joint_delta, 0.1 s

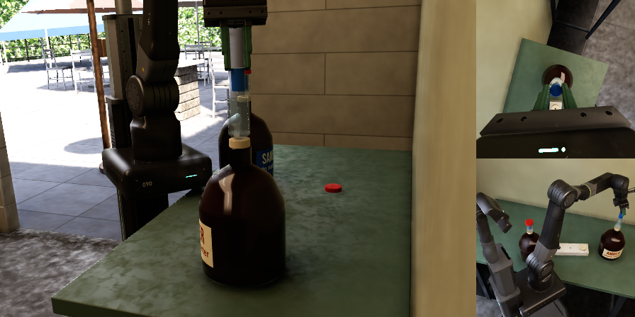R joints -9 25 71 -11 68 -143, 622 -14 1142, 28 -13 -95, -43 -91 0, 24. Torso joints 446. Camera 1381 -406 1204, -86 44 -27, 46 89 -4

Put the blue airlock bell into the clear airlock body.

R501502499496495506477
